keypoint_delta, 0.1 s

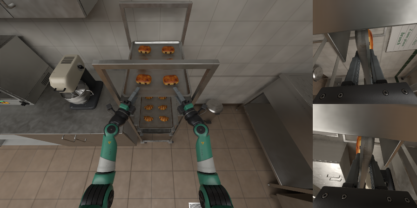R 104 474 357, -40 0 92, 1 100 1, 20. L -101 475 358, 41 -1 91, 0 -100 -1, 20. Base. Head 0 60. Camera 1799, 0 87 50, 100 0 0

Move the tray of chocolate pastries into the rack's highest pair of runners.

R499502512500514500500475501 L502499511498513501498473502 B500500500
